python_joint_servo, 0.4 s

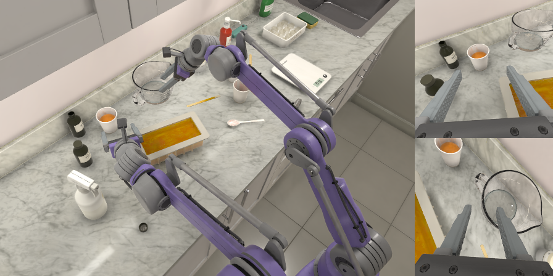R joints 15 45 80 27 57 118, 752 -295 155, 55 22 -81, 57 -80 17, 44. L joints -13 30 106 31 28 142, 725 -54 146, 76 -43 -49, -50 -87 0, 80. Torso joints 310. Camera 179 302 965, 31 -50 -81, -80 -60 6
right.servo_j([0.264, 0.780, 1.392, 0.463, 0.988, 2.052])
right.gripper.move(0.044)
left.servo_j([-0.223, 0.529, 1.855, 0.538, 0.495, 2.484])
left.gripper.move(0.080)
torso.move(0.310)

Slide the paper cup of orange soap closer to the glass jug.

right.servo_j([0.264, 0.779, 1.392, 0.464, 0.988, 2.051])
left.servo_j([-0.228, 0.727, 1.805, 0.445, 0.529, 2.574])
